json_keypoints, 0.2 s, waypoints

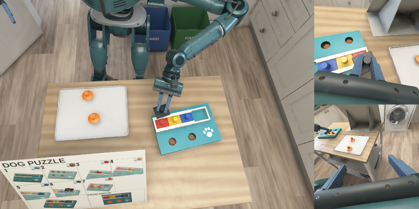R 288 -392 243, 68 53 -51, 62 -79 0, 110. L 513 282 116, 71 -13 -69, -18 -98 0, 20. Base. Camera 833 237 876, -41 3 -91, -8 99 7
{"right": {"points": [207.1, -455.4, 304.7, 248.3, -340.8, 243.0, 328.4, -443.3, 243.2]}, "left": {"points": [428.1, 297.3, 199.8, 509.4, 262.0, 116.5, 516.6, 301.4, 116.4]}, "base": [0.0, 0.0, 0.000]}

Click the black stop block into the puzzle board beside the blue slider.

{"right": {"points": [207.2, -455.3, 304.6, 248.4, -340.8, 242.9, 328.4, -443.2, 243.1]}, "left": {"points": [420.5, 355.2, 199.7, 502.8, 327.6, 116.3, 506.9, 347.2, 116.3]}, "base": [0.3, -0.5, -0.001]}
